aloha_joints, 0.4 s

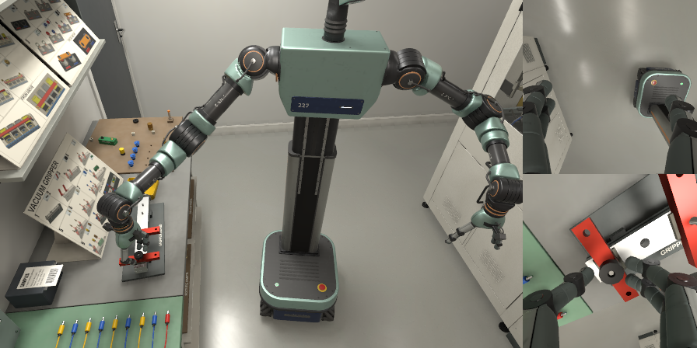R joints 30 40 48 -146 89 -14, 485 -587 98, -5 2 -100, -98 21 5, 36, tips 0 -27 146, 12 26 146, -12 26 147. L joints -13 64 100 -118 81 -81, 378 502 138, 0 0 -100, 0 -100 0, 126, tips 0 75 145, 12 -74 147, -12 -74 147. Torso joints 880. Base. Camera 1123 -143 1046, -75 -5 -66, -7 100 1
[-0.235, 1.117, 1.748, -2.056, 1.416, -1.410, 1.00, 0.000, 0.075, 0.145, 0.012, -0.074, 0.147, -0.012, -0.074, 0.147, 0.525, 0.695, 0.833, -2.552, 1.547, -0.239, 0.29, 0.000, -0.027, 0.146, 0.012, 0.026, 0.146, -0.012, 0.026, 0.147, 0.880, 0.000, 0.000, 0.000]

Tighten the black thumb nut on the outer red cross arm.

[-0.236, 1.117, 1.748, -2.055, 1.415, -1.410, 1.00, 0.000, 0.075, 0.145, 0.012, -0.074, 0.147, -0.012, -0.074, 0.147, 0.485, 0.688, 0.908, -2.588, 1.551, -1.138, 0.28, 0.000, -0.027, 0.146, 0.012, 0.026, 0.146, -0.012, 0.026, 0.147, 0.880, 0.000, 0.000, 0.001]
